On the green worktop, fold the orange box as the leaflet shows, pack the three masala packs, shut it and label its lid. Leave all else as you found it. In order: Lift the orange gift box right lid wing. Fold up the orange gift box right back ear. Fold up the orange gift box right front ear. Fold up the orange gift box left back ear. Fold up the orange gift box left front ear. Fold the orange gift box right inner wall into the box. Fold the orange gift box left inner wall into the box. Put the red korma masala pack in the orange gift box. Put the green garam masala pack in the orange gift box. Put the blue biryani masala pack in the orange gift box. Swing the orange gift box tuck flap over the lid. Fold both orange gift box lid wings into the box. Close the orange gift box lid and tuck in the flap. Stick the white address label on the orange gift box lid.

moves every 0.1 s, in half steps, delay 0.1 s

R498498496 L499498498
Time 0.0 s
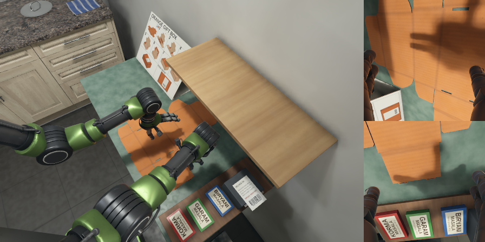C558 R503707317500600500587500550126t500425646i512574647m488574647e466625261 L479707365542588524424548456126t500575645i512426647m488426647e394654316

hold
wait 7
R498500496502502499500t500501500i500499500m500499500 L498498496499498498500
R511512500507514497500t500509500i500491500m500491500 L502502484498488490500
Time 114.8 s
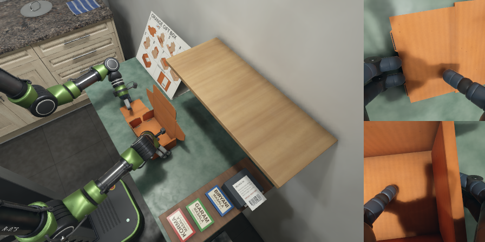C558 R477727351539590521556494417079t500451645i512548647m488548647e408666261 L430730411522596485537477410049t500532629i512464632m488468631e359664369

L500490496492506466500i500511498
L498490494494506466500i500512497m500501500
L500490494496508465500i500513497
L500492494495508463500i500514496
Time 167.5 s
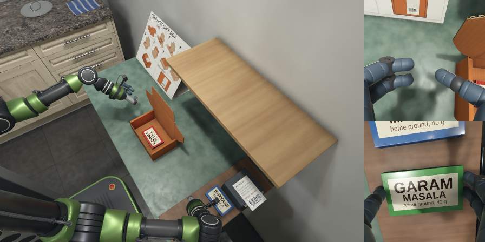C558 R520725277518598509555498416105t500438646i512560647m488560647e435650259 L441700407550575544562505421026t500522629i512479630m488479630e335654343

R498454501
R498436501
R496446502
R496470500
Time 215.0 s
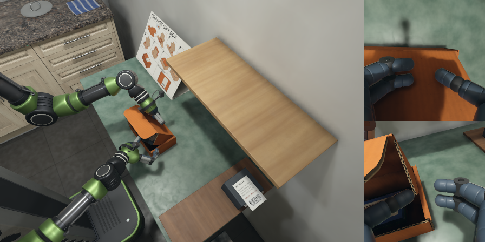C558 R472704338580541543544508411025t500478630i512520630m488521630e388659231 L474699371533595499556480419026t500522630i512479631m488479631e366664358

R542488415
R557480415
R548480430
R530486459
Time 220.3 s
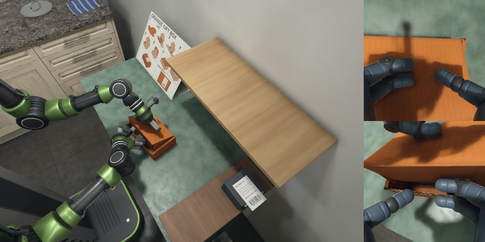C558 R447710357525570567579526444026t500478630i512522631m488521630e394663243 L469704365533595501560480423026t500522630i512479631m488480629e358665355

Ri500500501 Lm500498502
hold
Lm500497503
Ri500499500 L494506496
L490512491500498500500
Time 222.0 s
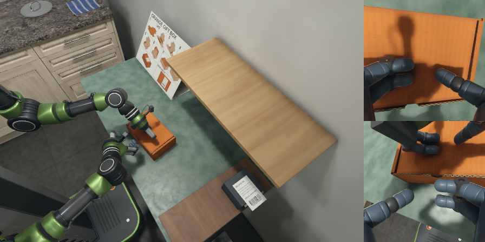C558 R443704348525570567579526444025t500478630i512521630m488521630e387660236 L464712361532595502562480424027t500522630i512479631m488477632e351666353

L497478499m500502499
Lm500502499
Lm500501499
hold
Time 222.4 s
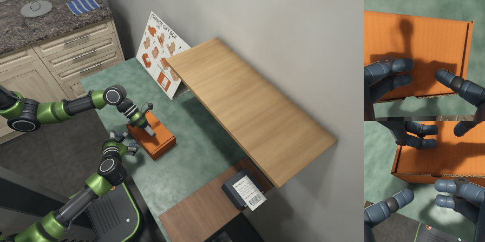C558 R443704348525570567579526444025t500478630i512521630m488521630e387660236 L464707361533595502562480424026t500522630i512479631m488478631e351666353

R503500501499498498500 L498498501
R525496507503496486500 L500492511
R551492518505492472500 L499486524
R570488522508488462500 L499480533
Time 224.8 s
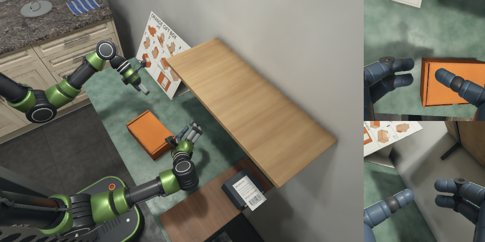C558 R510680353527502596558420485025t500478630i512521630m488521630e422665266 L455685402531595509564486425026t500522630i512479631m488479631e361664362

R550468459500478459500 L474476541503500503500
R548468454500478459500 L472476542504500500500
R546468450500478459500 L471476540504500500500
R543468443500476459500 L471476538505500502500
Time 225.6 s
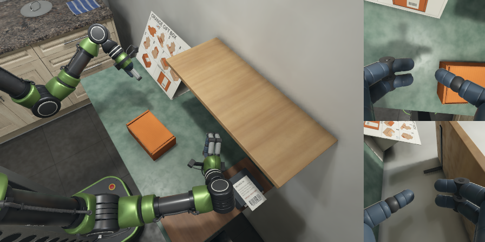C558 R525670336499494600517402495025t500478630i512521630m488521630e443659266 L447677415529595513565490424026t500522630i512479631m488479631e362663368

R532472421498474460500 L476484525503498503500
R527472419497474462500 L479484522
R523474421498476464500 L481488521
R519476427498478468500 L482488519503500501500
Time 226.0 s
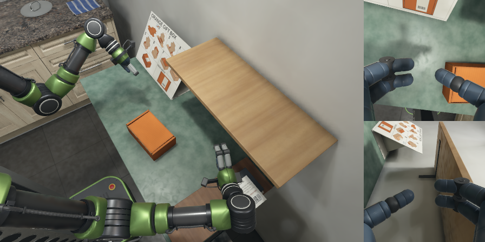C558 R532665321480498598490401496025t500478630i512521630m488521630e453654262 L443674420528595514565492425026t500522630i512479631m488479631e363663370

R514480435497480473500 L483490516
R508486458 L488492512
R502492480499494492500
hold
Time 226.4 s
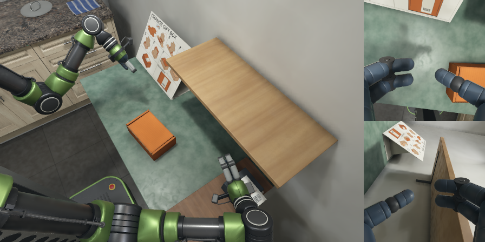C558 R534662310470503595476403496025t500478630i512521630m488521630e460650259 L440673423528595515565493425026t500522630i512479631m488479631e363662371

hold
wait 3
R494498502
hold
hold
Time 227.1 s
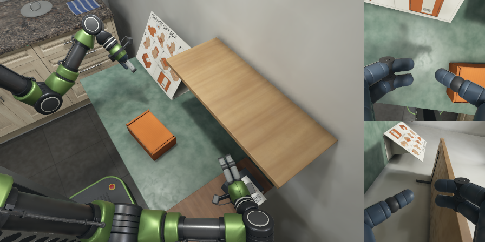C558 R534662310470503595476403496025t500478630i512521630m488521630e460650259 L440673423527595515565493425026t500522630i512479631m488479631e363662371

hold
hold
B500497500
B501488500
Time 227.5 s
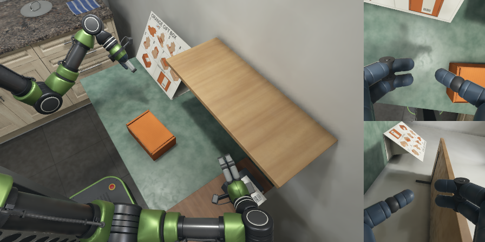C558 R534662311470503595476403496025t500478630i512521630m488521630e460650259 L440673423527595515565493425026t500522630i512479631m488479631e363662371

B502475501
B503463502
B504453502
B505447502
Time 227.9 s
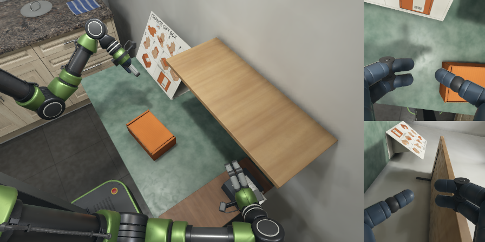C558 R539661305470504595475403496025t500478630i512521630m488521630e466650252 L445673417528595515566493425026t500522630i512479631m488479631e369662364

B505445502
B504447502
B504451502
B504459502
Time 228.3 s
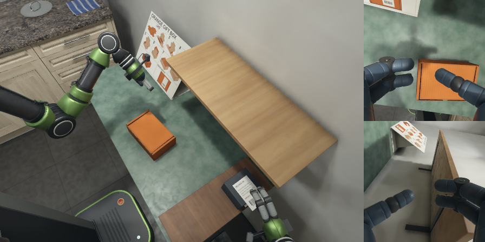C558 R556662286469503595476403495025t500478630i512521630m488521630e481650234 L461673398527595516566494425026t500522630i512479631m488479631e383662346

B503470501
B501483500
L493500505
hold
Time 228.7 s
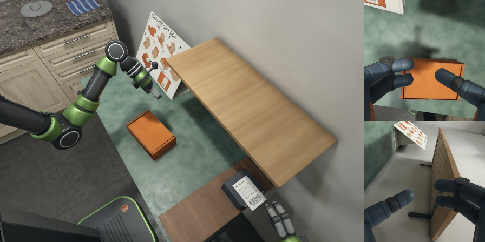C558 R565662275469503595476403495025t500478630i512521630m488521630e490650224 L469673387527595516566494425026t500522630i512479631m488479631e392662335

hold
hold
hold
hold
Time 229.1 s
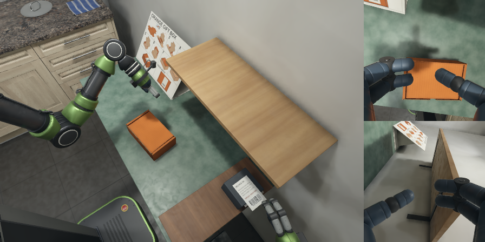C558 R563661277469503595476403496025t500478630i512521630m488521630e490650224 L468673389527595516566493425026t500522630i512479631m488479631e392662335

hold
hold
hold
hold
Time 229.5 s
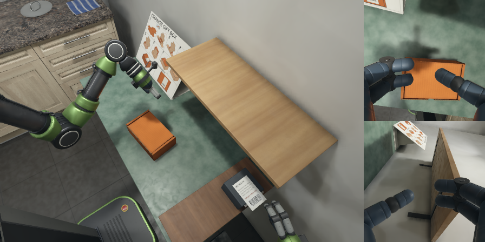C558 R564662276469503595476403495025t500478630i512521630m488521630e490650224 L469673388527595516566493425026t500522630i512479631m488479631e392662335

hold
hold
hold
R497504499 L497504499
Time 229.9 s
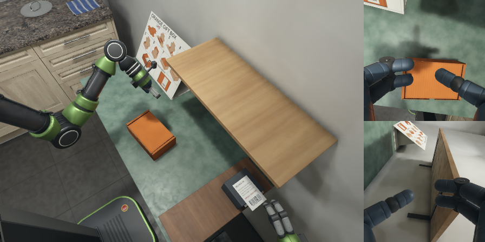C558 R563662276469503595476403495025t500478630i512521630m488521630e490650224 L468673388527595516566493425026t500522630i512479631m488479631e392662335

R497516499e503516501 L497516499e503516501
R496532500e503534501 L496532500e503534501
R496546502e503548501 L498548501e503548501
R498558501e503550501 L498560501e500552500
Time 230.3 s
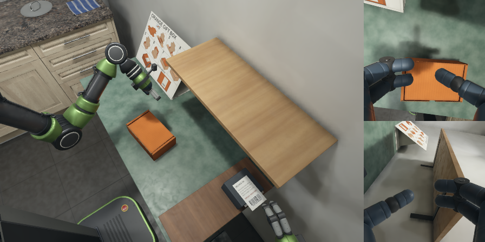C558 R563666276469503595476403495025t500478630i512521630m488521630e490653224 L468677388527595516566493425026t500522630i512479631m488479631e391665335

R498560501e503550501 L498562501e499552498
R497556499e503550501 L497556499e499552498
R497550499e503550501 L497550499e501550502
R497546499e503550501 L497548499e503550501
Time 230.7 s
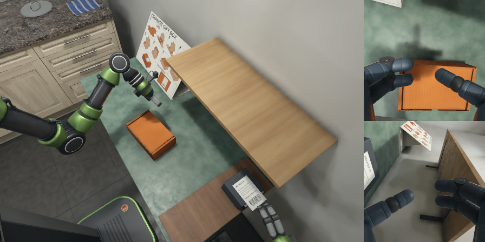C558 R564676276469503595476403495025t500478630i512521630m488521630e490662224 L468687388527595516566493425026t500522630i512479631m488479631e391674334

R497548499e503550501 L497550499e503550501
R497550499e503550501 L497550499e501550502
R497550499e503550501 L498550501e503550501
R498546501e503550501 L498548501e503550503
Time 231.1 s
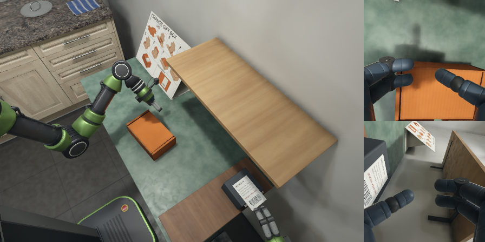C558 R564685276469503595476403495025t500478630i512521630m488521630e490671224 L468696388527595516566493425026t500522630i512479631m488479631e391683334

R498544501e503550501 L498546501e503550503
R496538502e503550501 L496538500e505550507
R496526500e503538501 L496526500e505538507
hold
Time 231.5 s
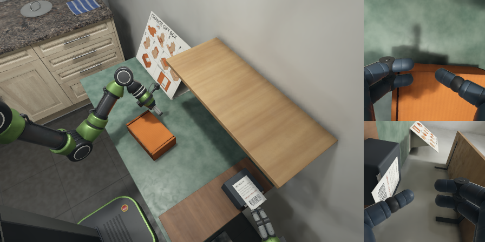C558 R564693276469503595476403495025t500478630i512521630m488521630e490680224 L468704388527595516566493425026t500522630i512479631m488479631e391692335

hold
hold
hold
hold
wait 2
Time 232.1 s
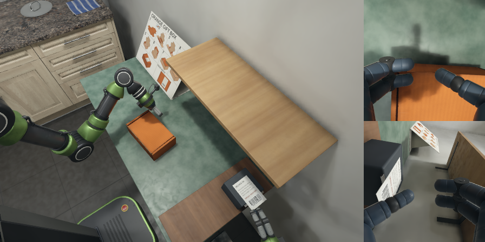C558 R563694276469503595476403495025t500478630i512521630m488521630e490683224 L468705388527595516566493425026t500522630i512479631m488479631e392695335

hold
R519524494497500514500
R539550490495500528500
R550566490494498537500
R549566497493498535500
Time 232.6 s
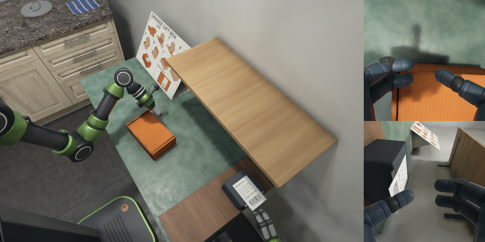C558 R568699275468501595486401497025t500478630i512521630m488521630e494680223 L468705388527595516566493425026t500522630i512479631m488479631e392695335

R531554517493500525500
R514540539
R499526555 L496498500
R494512557
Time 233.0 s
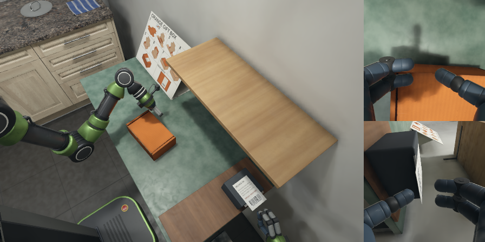C558 R574709279468499595500400499025t500478630i512521630m488521630e507668225 L468705388527595516566493425026t500522630i512479631m488479631e392695335

R493504540
R493500520
R496498506500500500500
R497498499
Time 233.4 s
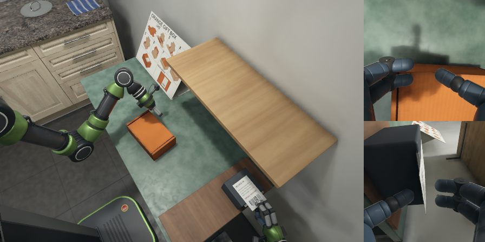C558 R573710286468500595500400500025t500478630i512521630m488521630e508668228 L468705388527595516566493425026t500522630i512479631m488479631e392695335

hold
hold
Rt500505499i500496500m500496500
Rm500495500
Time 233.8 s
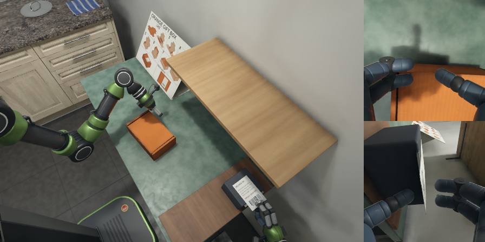C558 R573710285468500595500400500025t500478630i512521630m488521630e508667228 L468705388527595516566493425026t500522630i512479631m488479631e392695335

Rt500505499i500496500
Rt500505500i500495500m500495500
Rt500504500m500495500
Rt500504500i500496500m500495500
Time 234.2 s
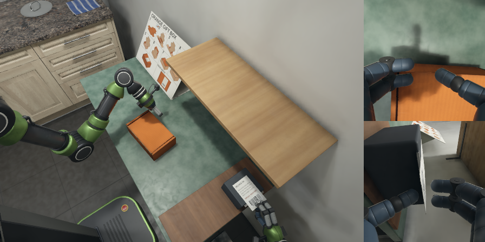C558 R573710285468500595500400500013t500485629i512515630m488515630e508667228 L468705388527595516566493425026t500522630i512479631m488479631e392695335

Rt500505500i500495500m500495500
Rm500495500
Rt500504500i500495500m500495500
Rt500504500i500495500m500495500
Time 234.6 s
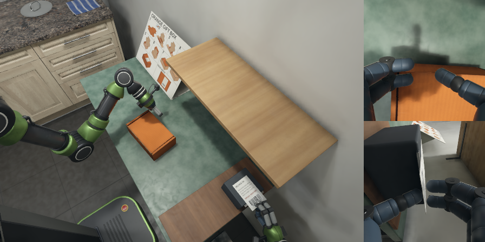C558 R573710285468500595500400500003t500490629i512510630m488509631e508667228 L468705388527595516566493425026t500522630i512479631m488479631e392695335

Rt500504500i500495500m500496500
Rt500500501i500501500m500499500
Rt500502498i500499499m500498498
Rt500504496i500498498m500496497
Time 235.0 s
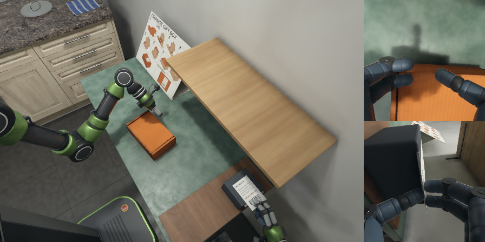C558 R573710285468500595500400500000t500492630i512508631m488507631e508667228 L468705388527595516566493425026t500522630i512479631m488479631e392695335

Rt500506496i500496498m500495497
hold
hold
hold
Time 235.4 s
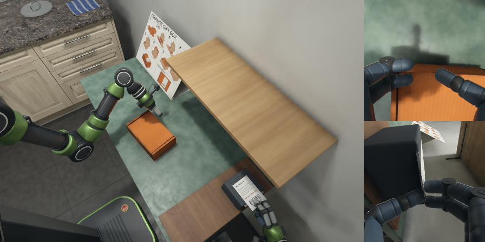C558 R573710286468500595500400500000t500493629i512507630m488507630e508667228 L468705388527595516566493425026t500522630i512479631m488479631e392695335

hold
hold
R497496499
R498492496
R501484493
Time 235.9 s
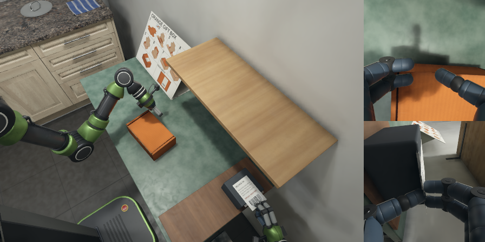C558 R573710286468500595500400500000t500493629i512507630m488506630e508667228 L468705388527595516566493425026t500522630i512479631m488479631e392695335

R504470490
R506452484
R511424476
R514406472
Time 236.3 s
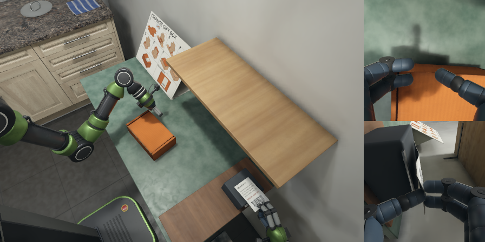C558 R574704284468500595500400500000t500493629i512507630m488506630e507668227 L468705388527595516566493425026t500522630i512479631m488479631e392695335

R510424478
R503458488
hold
hold
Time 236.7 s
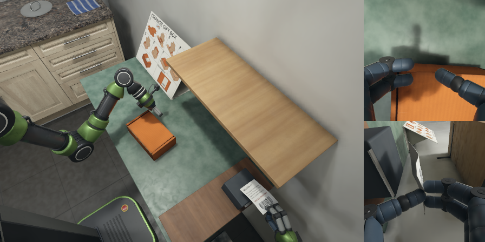C558 R576693280468500595500400500000t500493629i512507630m488506630e508668226 L468705388527595516566493425026t500522630i512479631m488479631e392695335

Ri500496498
R496498506498502501500
R487494531492510506500
R476490562485520511500
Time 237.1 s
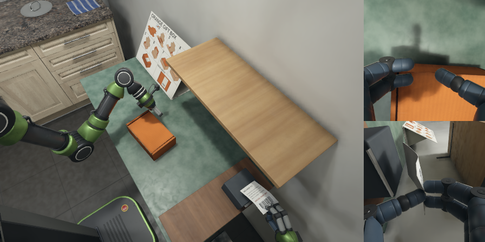C558 R577693281469501595500400501000t500493629i512507630m488506630e508668226 L468705388527595516566493425026t500522630i512479631m488479631e392695335

R465486586481530512500
R459484600481534512500
R454486606484538509500
R450492608484540504500
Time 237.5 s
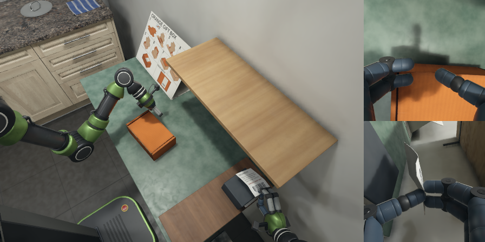C558 R572692293483509598508401510000t500493629i512507630m488506630e497677231 L468705388527595516566493425026t500522630i512479631m488479631e392695335

R442500605483540501500
R436506601482540499500
R427512596483538496500
R418514589484538492500
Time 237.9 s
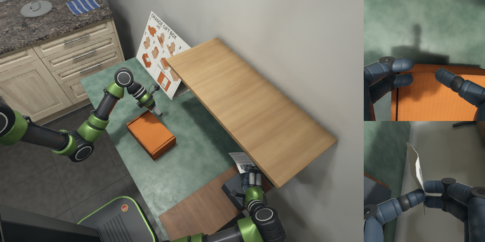C558 R564692312506520598513403519000t500493629i512507630m488506630e482687237 L468705388527595516566493425026t500522630i512479631m488479631e392695335

R409514577483538490500
R401514568485540489500
R393514554485540491500
R384514544488540492500
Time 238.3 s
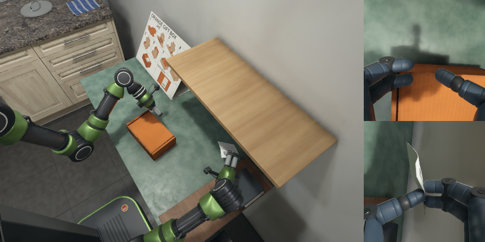C558 R549695327530529591513404526000t500493629i512507630m488506630e465693240 L468705388527595516566493425026t500522630i512479631m488479631e392695335

R379514532489540494500
R376518520492540497500
R373518508494538496500
R373516497498538494500
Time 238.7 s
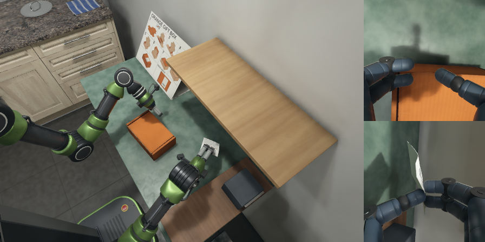C558 R526699334555534576517406530000t500493629i512507630m488506630e449697236 L468705388527595516566493425026t500522630i512479631m488479631e392695335

R373512486501538493500
R376510479505538491500
R389508473508538488500
R403506471511536485500
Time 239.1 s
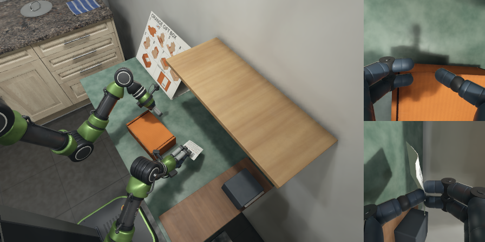C558 R504701331573531561519405525000t500493629i512507630m488506630e439699227 L468705388527595516566493425026t500522630i512479631m488479631e392695335

R419504473512534482500
R436504477514530481500
R458502483510520487500
hold
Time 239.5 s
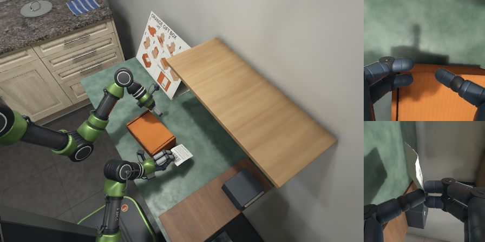C558 R490702327587519546513402515000t500493629i512507630m488506630e437699221 L468705388527595516566493425026t500522630i512479631m488479631e392695335

hold
hold
hold
hold
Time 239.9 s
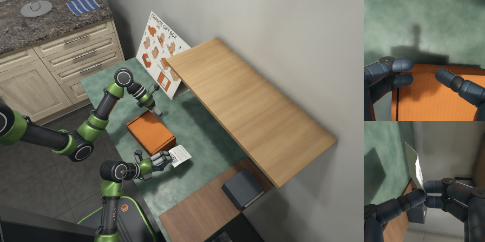C558 R489702326588517545512402514000t500493629i512507630m488506630e438699220 L468705388527595516566493425026t500522630i512479631m488479631e392695335

hold
R501498497
hold
R500500496t500504498i500495497
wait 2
R499498498
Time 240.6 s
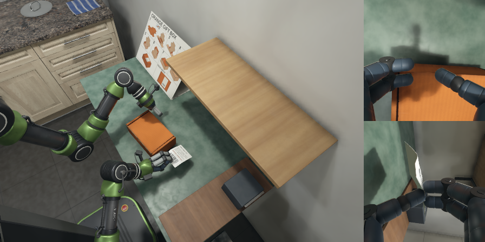C558 R489702326588517545512402514000t500493629i512506630m488506630e438699220 L468705388527595516566493425026t500522630i512479631m488479631e392695335

L499498498
R499490498e501490502 L499490498e501490502
R499476498e500476500 L499476498e501476502
R499458498e501460502 L499456498e501460502
R499442498e500452504 L499442498e503450503
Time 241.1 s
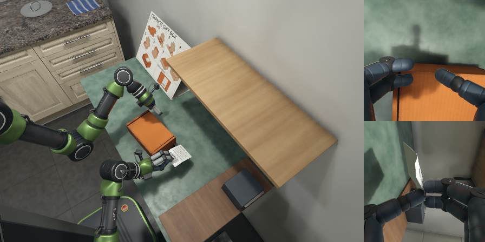C558 R489699326588517545512402514000t500493629i512506630m488506630e438697220 L468703388527595516566493425026t500522630i512479631m488479631e392693335

R499438498e500448504 L499436498e504446505
R499440498e499448503 L499440498e503446503
R499444498e501448502 L499444498e501448502
R499446498e501448502 L498446496e500448500
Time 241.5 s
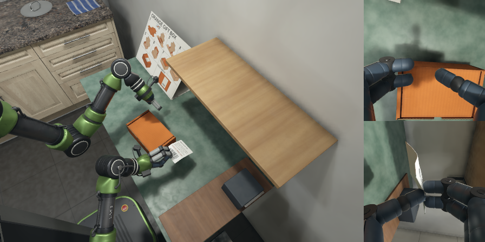C558 R489689326588517545512402514000t500493629i512506630m488506630e438688220 L468692388527595516566493426026t500522630i512479631m488479631e392684336

R497446499e500448500 L498446496e500448500
R497452497e500448500 L498452496e499448498
R498462496e500450496 L499462498e496452495
Re500466496 Le497468497
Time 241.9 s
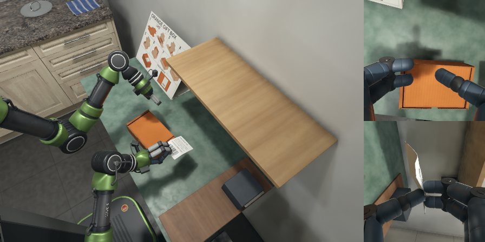C558 R489680326588517545512402514000t500493629i512506630m488506630e438679220 L468683388527595516566493425026t500522630i512479631m488479631e392675336

hold
R499498498
hold
L499496498
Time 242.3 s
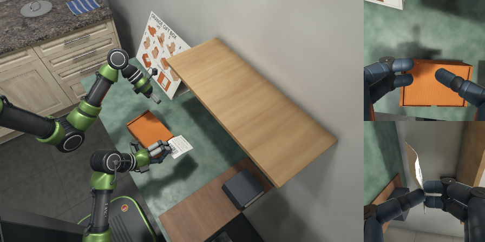C558 R489678326588517545512402514000t500493629i512506630m488506630e438675220 L468682388527595516566493425026t500522630i512479631m488479631e392671335

hold
hold
hold
hold
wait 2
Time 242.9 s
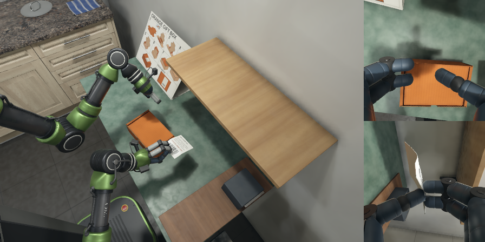C558 R489678326588517545512402514000t500493629i512506630m488506630e438675220 L468682388527595516566493425026t500522630i512479631m488479631e392671335

hold
B500506500
B500517500
B500529500
B500540500
